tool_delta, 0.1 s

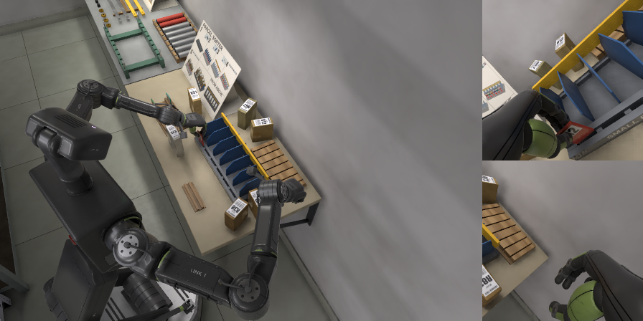R 167 1063 617, 1 100 2, 73 -2 68, 26, tips 15 26 125, 24 67 125, 6 67 125, -10 40 66, -22 39 59. L -166 1234 1049, 6 99 12, -86 11 -49, 0, tips 15 -39 124, 24 -55 126, 6 -55 125, -10 -42 56, -22 -41 51. Base. Camera 1326, 1 81 59, 100 -1 0

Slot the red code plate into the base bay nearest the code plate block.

R500500500500500500499t500500500i500501500m500500500r500500500l500500500 L500499506500500500499t502488496i498506498m499506498r500500500l501500500 B500500500
